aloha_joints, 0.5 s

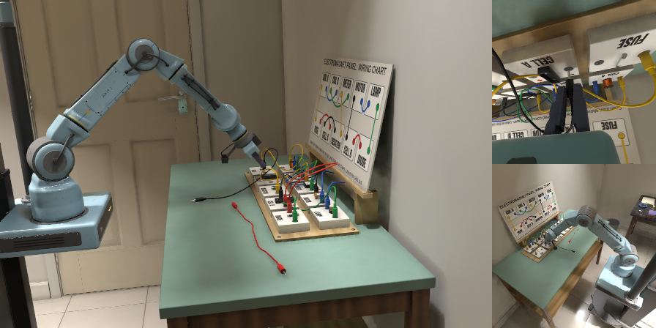R joints -25 44 -16 96 14 9 -2, 698 140 882, 57 1 -82, -1 100 1, 11. Torso joints 473. Base. Camera 468 -1476 1304, 11 96 -25, 99 -12 -6
[-0.441, 0.762, -0.281, 1.675, 0.250, 0.164, -0.029, 0.15, 0.473, 0.000, 0.000, 0.000]

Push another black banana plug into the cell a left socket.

[-0.431, 0.778, -0.279, 1.646, 0.245, 0.180, -0.035, 0.00, 0.473, 0.000, 0.000, 0.000]
